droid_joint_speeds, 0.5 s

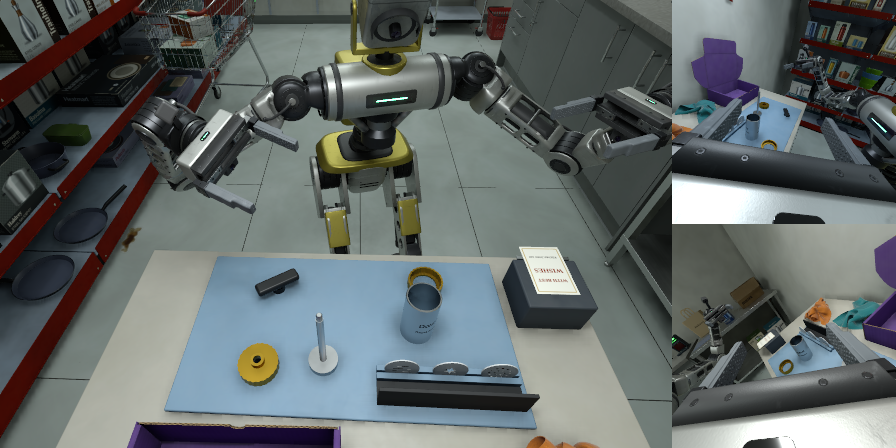R joints 18 63 26 116 -65 66 -5, 417 -290 318, 62 77 -16, 71 -63 -29, 110. L joints 52 40 0 93 -55 89 -37, 436 207 331, 6 -100 -7, -100 -6 -3, 110. Torso joints 294. Base. Camera 873 -277 660, -69 13 -71, 20 98 -2

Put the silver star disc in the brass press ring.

[0.83, -0.25, -1.28, -0.25, -0.52, -0.27, -0.06, 0.11, 0.00, 0.00, 0.00, 0.00, 0.00, 0.00, 0.00, 0.00, 0.000, 0.000, 0.000, 0.000]
